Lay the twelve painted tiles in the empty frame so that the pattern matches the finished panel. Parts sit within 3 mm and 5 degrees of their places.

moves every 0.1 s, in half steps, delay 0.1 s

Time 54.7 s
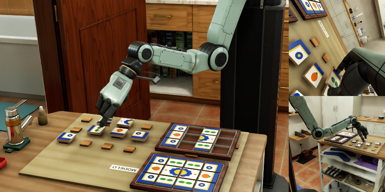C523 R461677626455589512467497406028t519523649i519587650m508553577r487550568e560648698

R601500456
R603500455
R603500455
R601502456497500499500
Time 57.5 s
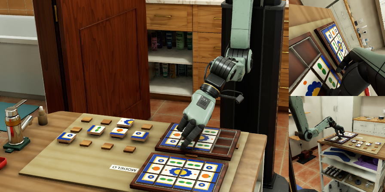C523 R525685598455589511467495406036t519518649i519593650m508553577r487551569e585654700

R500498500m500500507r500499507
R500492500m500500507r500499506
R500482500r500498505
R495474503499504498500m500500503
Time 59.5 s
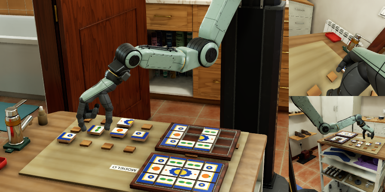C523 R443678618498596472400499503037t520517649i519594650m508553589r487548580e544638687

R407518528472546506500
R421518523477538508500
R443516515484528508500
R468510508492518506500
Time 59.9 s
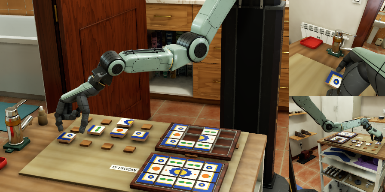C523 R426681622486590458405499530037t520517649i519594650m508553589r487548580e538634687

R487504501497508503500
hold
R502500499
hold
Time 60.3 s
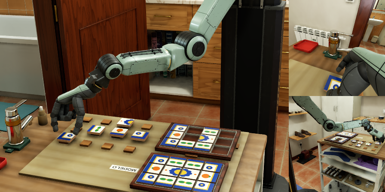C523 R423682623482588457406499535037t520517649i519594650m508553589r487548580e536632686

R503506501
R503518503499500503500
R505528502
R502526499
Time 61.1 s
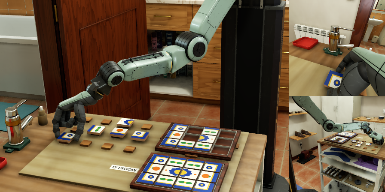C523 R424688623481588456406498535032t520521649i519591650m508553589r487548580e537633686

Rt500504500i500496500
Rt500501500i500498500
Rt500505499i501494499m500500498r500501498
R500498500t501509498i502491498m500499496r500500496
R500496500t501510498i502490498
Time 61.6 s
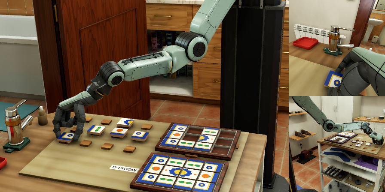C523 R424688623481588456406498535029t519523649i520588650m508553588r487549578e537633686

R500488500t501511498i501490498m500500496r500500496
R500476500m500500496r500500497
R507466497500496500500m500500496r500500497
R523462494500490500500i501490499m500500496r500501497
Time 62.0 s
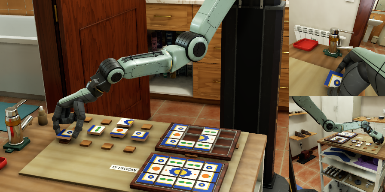C523 R424684622481588456406497535027t520524648i520588649m508552583r487548574e537633686

R545464488500484500500
R575474481500474500500m500500496r500501497
R598486474500464500500
R611496469500458500500m500501497r500501497
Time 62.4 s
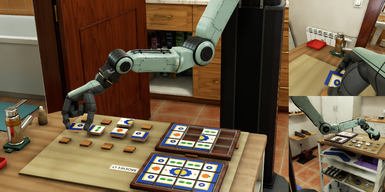C523 R437677619488588454402497520027t520524648i519588650m508552578r487550570e544639689

R615500467500456500500
R617502468500456500500
R619502467498454501500m500501499r499501499
R619502467497454499500
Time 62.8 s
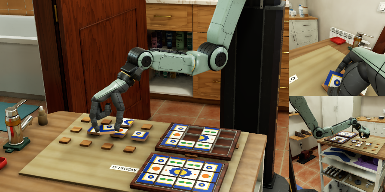C523 R463677613502588453401496487028t520524648i519588650m508553576r487551568e558647696

R618500465499456498500
R618500465499456498500
R618502465499454498500
R620502464499454498500
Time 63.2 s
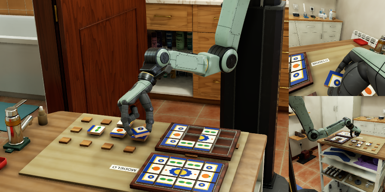C523 R493677605519588457413495452028t520524648i519588650m508554575r486551567e570652702

R620500464499456498500
R620500464499456498500
R620504464499454498500
R618512465497454499500
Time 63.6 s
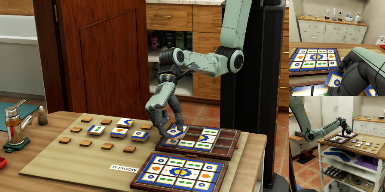C523 R517677599530589464430495429028t520524648i519588650m508554575r486551567e575653703

R616518464497456499500
R610522467499460498500
R597522471499464498500
R570520479499474498500
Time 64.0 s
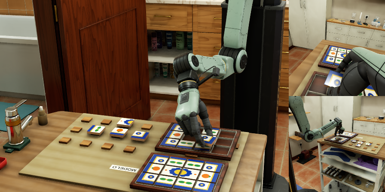C523 R542681592539588475456494410028t520524648i519588650m508554575r486551567e578654703

R542512487499484498500
R517506494
R504502498
R500500500499500498500
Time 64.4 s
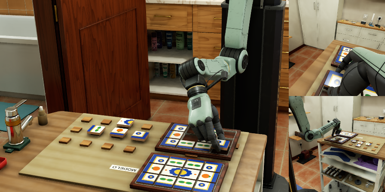C523 R550683590542588479465494406028t520524648i519588650m508554575r486551567e579654702

hold
hold
R499506498
R499512498497502499500
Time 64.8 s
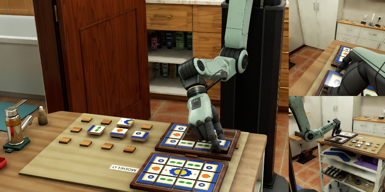C523 R550683590543588479465494406028t520524648i519588650m508554575r486551567e579654702

R500510500
R500508500t501507499i501492499
R500504500t500502500i500497500
R500502500t500499500i500501500
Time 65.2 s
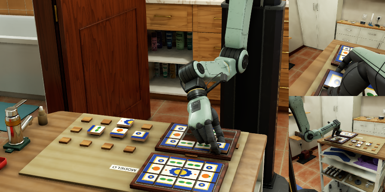C523 R550686590543587477465493407029t520524648i519588650m508554575r486551567e580654703

hold
Ri500501500
Rt500499500i500501500
Rt500497500i500503500
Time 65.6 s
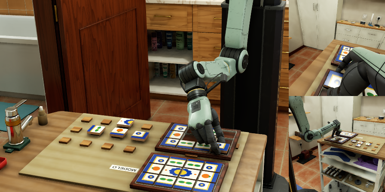C523 R550686590543587477464493407031t520522649i519589650m508554575r486551567e580654703

Rt500495500i500506500m500499504r500499503
Rt500496500m500499507r500499506
Rt500498500i500503500m500500507r500499507
R500498500m500500507r501499507
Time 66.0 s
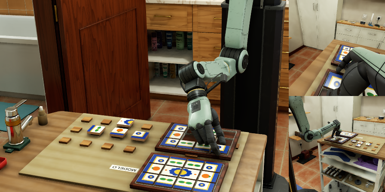C523 R550686590543587477464493407038t519518649i519595650m508553582r486550573e580654703

R500492500m500500507r501499506
R500482500r501499505
R496474502501500502500
R482470508m500500501
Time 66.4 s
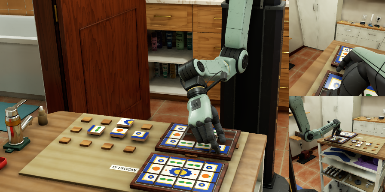C523 R550683590543588477464493407038t520517649i519595650m508553588r487549579e580654703

R460470518501500502500
R432478529502500504500
R411486537504500505500
R398494542504500505500
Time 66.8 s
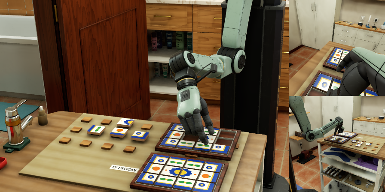C523 R539678595540589478464493407038t520517649i519595650m508553589r487549580e576653701

R394498547505500506500
R392498548505500506500
R392498548505500506500
R392500548505500506500
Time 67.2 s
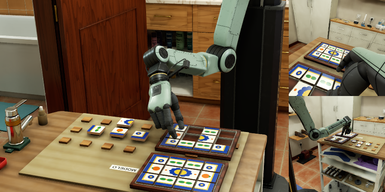C523 R515677605537591481465495407038t520517649i519595650m508553589r487549580e566650699

R392500548505500506500
R391498546503500507500
R391498546503500507500
R392500548505500506500
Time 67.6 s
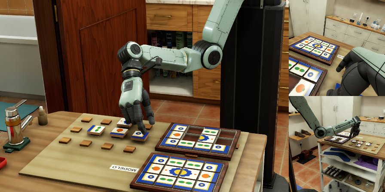C523 R487677617532593483465496406038t520517649i519595650m508553589r487549580e548643697

R392500548506500508500
R392504548506500508500
R394510547503500507500
R401514543503502507500
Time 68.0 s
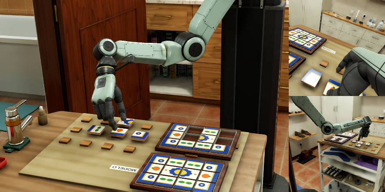C523 R466678626529595487466497406038t520517649i519595650m508553589r487549580e536636696

R414516538503502507500
R436512528503500505500
R461508516
R483504506502502504500
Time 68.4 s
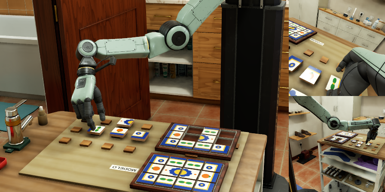C523 R448681634526596488466498406038t520517649i519595650m508553589r487549580e520623697

hold
R502498499501500502500
hold
R500506500
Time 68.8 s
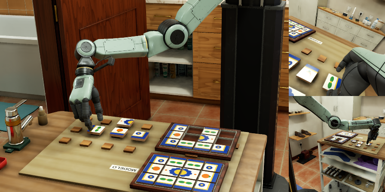C523 R447681634525596489465498406038t520517649i519595650m508553589r487549580e520623697

R498518501
R497526499
R499526498
R504518498t500502500i500497500
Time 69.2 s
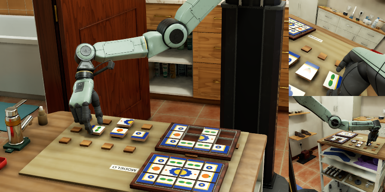C523 R447686634525596489465498406038t520517649i519595650m508553589r487549580e520622697

R504508498t500505500i500495500
R504504498i500495500
R502500499t500504500i500495500
Rt500504500i500495500
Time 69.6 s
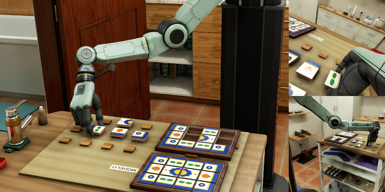C523 R447688633525596489465498406031t520521649i519590650m508553589r487549580e520623697

hold
Rt500501500
Rt500505499i501494499m500500498r500500498
R500496500t501509498i502490498m500500496r500500496
R500490500t501510498
R500478500t501511498i501489498m500500496r499500496
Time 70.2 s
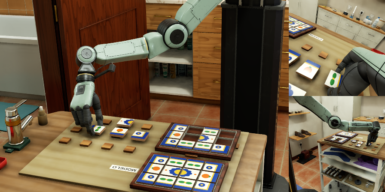C523 R447687633525596489465498406029t519523648i520587650m508553587r487549578e520623697

R504468500500502500500t501511499m500500496r499500497
R517464499500508500500m500500496r500500497
R531466497502514499500m500500496r500501497
R542476496502520499500
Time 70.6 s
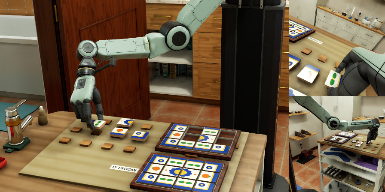C523 R449681633524596488463498407028t519523649i519587650m508553582r486549573e523626698

R548488495499524498500m500500497r500501497
R554494497499526498500m500500497r500501497
R560496497500530500500
R570500494502534499500m500501498r500501498
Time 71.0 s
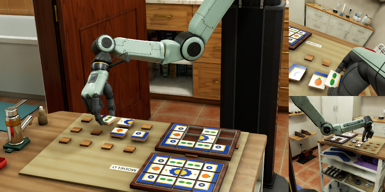C523 R459677633522596484447498415028t520523649i519587650m508553578r486550570e538638700

R576500493501538497500
R584500492499542498500
R595502491500548500500
R599500490502550499500
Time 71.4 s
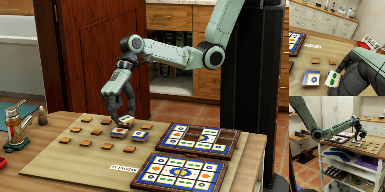C523 R475677631517596478424499435029t520523649i519587650m508554576r486551568e559649704

R597498490501548497500
R592500490499546498500
R591502491500546500500
R588502490502546499500
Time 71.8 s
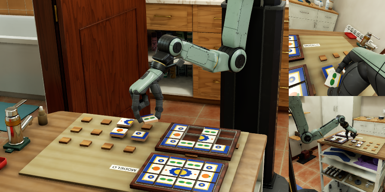C523 R497677629508596474405499467029t520523649i519587650m508554576r486551568e580655711

R588506490501544497500
R588512490501542497500
R585514489501542497500
R584518490501544497500
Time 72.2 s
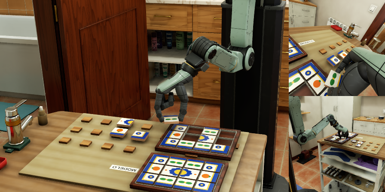C523 R516678628498596473400498502029t520523649i519587650m508554576r486551568e589656716

R577520491501540497500
R560516492501530497500
R539512493501518497500
R518508496502508495500
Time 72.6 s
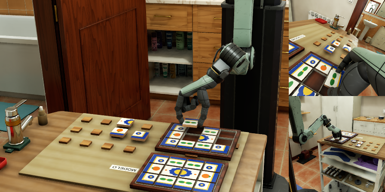C523 R532681626490596474405498531029t520523649i519587650m508554576r486551568e590656714

hold
hold
hold
R500500500500500500500
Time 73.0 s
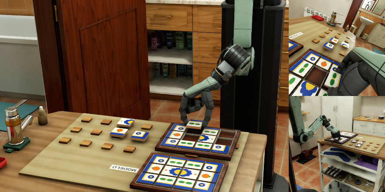C523 R534682626491596475406500534029t520523649i519587650m508554576r486551568e590656713

hold
R499502498
R497506495502498499500
R497508495
R499506498t501510499i501491499
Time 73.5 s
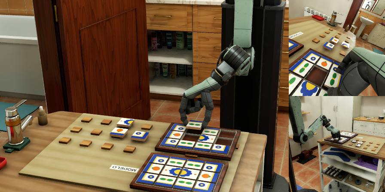C523 R534683626491596475406500534029t520523649i519587650m508554576r486551568e590656712

R500504500t500504500i500496500
Rt500499500i500500499
Ri500500499
Rt500499500i500501500
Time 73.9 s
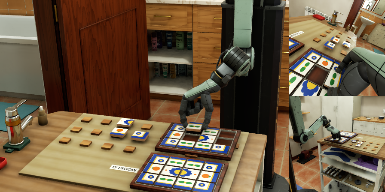C523 R534684625491597475406500534030t519522649i519588650m508554576r486551568e590656712

hold
Rt500498500i500502501
Rt500496500i500505500m500499504r500499503
Rm500499507r500498507
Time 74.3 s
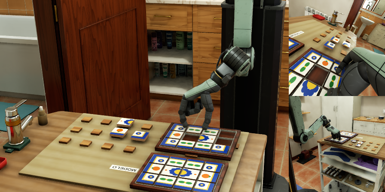C523 R534684625491597475406500534033t519520649i519590650m508554576r486551568e590656712

Rt500498500m500500507r500497508
Rm499500507r500499507
Ri500501500m499500506r500500505
Rm500499505r500500503
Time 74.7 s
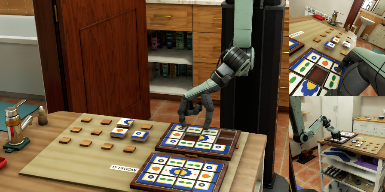C523 R534684625491597475406500534037t519517649i519594650m508553585r486549577e590656712

R500494500
R500486500m500500502r500500501
R495478503
R482476508498500501500
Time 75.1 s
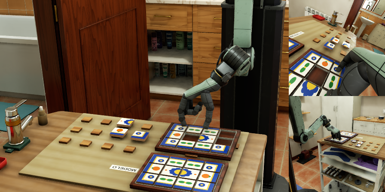C523 R534682625491597475406500534037t519517649i519595650m508552589r486548579e590656712

R465478514496500502500
R440484523495500503500
R419492531495500504500
R407496536494502505500
